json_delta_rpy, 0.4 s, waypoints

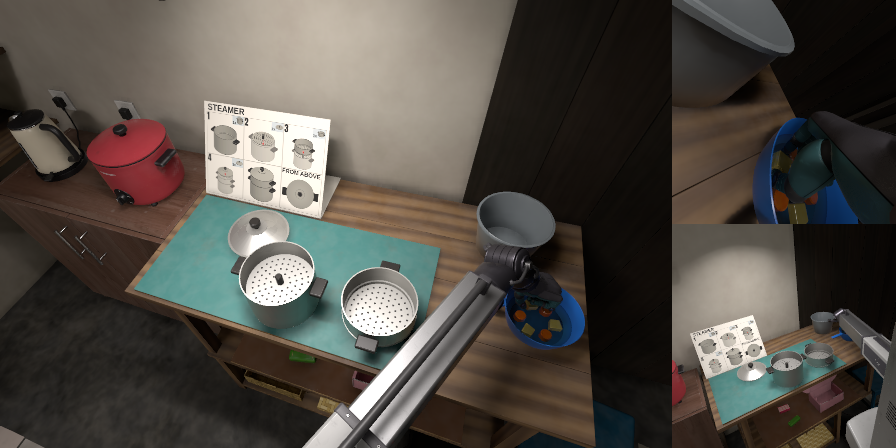R 924 -141 30, -8 -11 -99, 77 -64 1, 3, tips 15 30 121, 16 63 122, 6 33 81, -8 30 73, -17 31 64. Base. Camera 319 -100 889, 46 45 -77, 63 -77 -7

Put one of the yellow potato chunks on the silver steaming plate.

{"arm": {"position": {"x": -16.5, "y": 26.3, "z": 77.6}, "rotation": {"roll": 2.2, "pitch": -8.8, "yaw": 0.3}, "grip": 0.00, "thumb": {"thumb_x": 1.5, "thumb_y": 16.2, "thumb_z": -5.1}, "index": {"index_x": 2.0, "index_y": -15.0, "index_z": -4.0}, "middle": {"middle_x": 0.0, "middle_y": -1.7, "middle_z": -6.3}, "ring": {"ring_x": 0.1, "ring_y": -1.6, "ring_z": -6.1}, "little": {"little_x": 0.7, "little_y": -1.0, "little_z": -4.9}}}
